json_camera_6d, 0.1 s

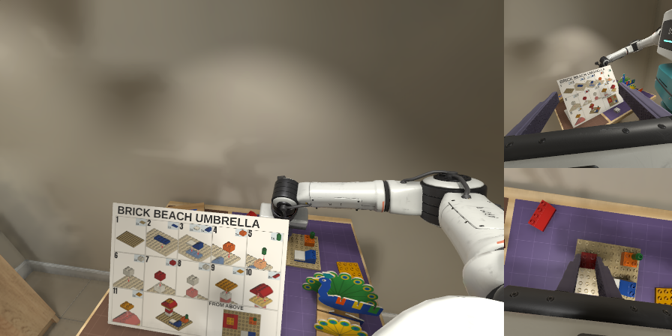R 95 222 728, 5 62 78, 99 9 -14, 31. L -402 209 123, 59 -28 76, 80 28 -52, 128. Base. Head -37 32. Camera 620, 0 -85 -53
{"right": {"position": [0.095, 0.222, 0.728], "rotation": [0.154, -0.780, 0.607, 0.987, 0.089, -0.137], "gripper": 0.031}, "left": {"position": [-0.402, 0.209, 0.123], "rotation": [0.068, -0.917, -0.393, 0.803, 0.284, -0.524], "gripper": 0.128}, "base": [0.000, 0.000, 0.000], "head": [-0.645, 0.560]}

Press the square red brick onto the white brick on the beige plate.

{"right": {"position": [0.095, 0.222, 0.728], "rotation": [0.154, -0.779, 0.607, 0.987, 0.089, -0.137], "gripper": 0.046}, "left": {"position": [-0.402, 0.209, 0.123], "rotation": [0.068, -0.917, -0.392, 0.805, 0.283, -0.522], "gripper": 0.128}, "base": [0.000, 0.000, 0.000], "head": [-0.644, 0.560]}
